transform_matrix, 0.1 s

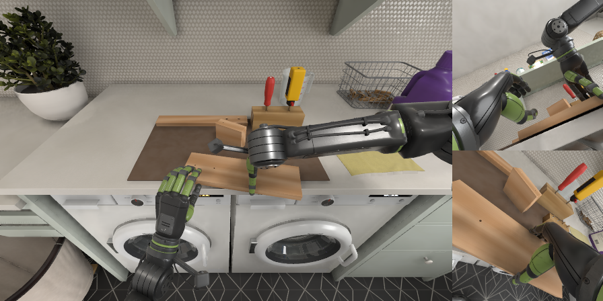R 477 -82 21, 2 -2 -100, 98 -19 2, 96, tips 16 -14 122, 21 108 123, 4 107 125, -13 107 122, -28 101 104. L 413 73 69, 94 -33 -4, -4 0 -100, 42, tips 15 -18 124, 21 -76 125, 4 -76 125, -12 -76 122, -28 -78 109. Base. Head 0 41. Camera 107 -1 438, 75 0 -66, 0 -100 0
right matrix: 0.190 0.982 0.015 0.477 0.982 -0.190 -0.015 -0.082 -0.012 0.018 -1.000 0.021; gripper: 0.096; thumb: 0.016 -0.014 0.122; index: 0.021 0.108 0.123; middle: 0.004 0.107 0.125; ring: -0.013 0.107 0.122; little: -0.028 0.101 0.104
left matrix: -0.330 -0.042 0.943 0.413 -0.944 0.004 -0.330 0.073 0.010 -0.999 -0.041 0.069; gripper: 0.042; thumb: 0.015 -0.018 0.124; index: 0.021 -0.076 0.125; middle: 0.004 -0.076 0.125; ring: -0.012 -0.076 0.122; little: -0.028 -0.078 0.109
base: 0.000 0.000 0.000
head: -0.001 0.719

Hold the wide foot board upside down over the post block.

right matrix: 0.185 0.983 0.007 0.475 0.983 -0.185 -0.016 -0.082 -0.014 0.010 -1.000 0.020; gripper: 0.092; thumb: 0.013 -0.004 0.125; index: 0.021 0.098 0.127; middle: 0.004 0.103 0.126; ring: -0.012 0.105 0.122
left matrix: -0.338 -0.017 0.941 0.389 -0.941 -0.004 -0.338 0.032 0.009 -1.000 -0.015 0.049; gripper: 0.043; middle: 0.003 -0.076 0.125; ring: -0.012 -0.075 0.122
head: -0.004 0.719
